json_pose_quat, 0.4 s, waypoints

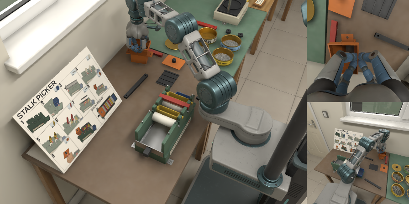R 687 -196 106, 0 0 -100, 48 88 0, 3, tips 0 -11 157, 12 0 157, 0 12 156, -11 0 157. Camera 43 846 1115, 31 -58 -75, -88 -47 0
{"arm": {"position": [0.687, -0.196, 0.106], "rotation": [0.001, 0.245, 0.969, 0.000], "gripper": 0.003, "thumb": [0.000, -0.011, 0.157], "index": [0.012, 0.000, 0.157], "middle": [0.000, 0.012, 0.156], "ring": [-0.011, 0.000, 0.157]}}

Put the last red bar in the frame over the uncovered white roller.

{"arm": {"position": [0.686, -0.165, 0.105], "gripper": 0.000, "thumb": [0.000, 0.007, 0.147], "index": [-0.015, 0.000, 0.140], "middle": [0.000, -0.011, 0.141], "ring": [0.013, 0.000, 0.141]}}
